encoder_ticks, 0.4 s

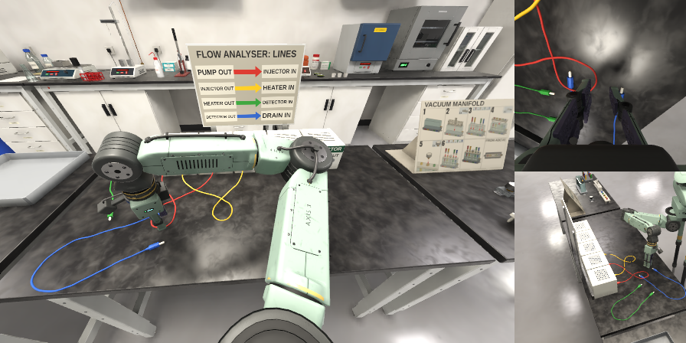R joints 7 102 -72 123 99 -92 163, 458 361 859, 12 19 -98, -68 -70 -21, 30. Torso joints 531. Base. Head 14 39. Camera 239 20 1272, 75 18 -63, 24 -97 0
2129,3214,1230,3451,3179,1005,3901,30,531,0,0,2048,2204,2492

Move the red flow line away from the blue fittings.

2037,3207,1136,3291,3236,964,3923,30,531,0,0,2048,2204,2492
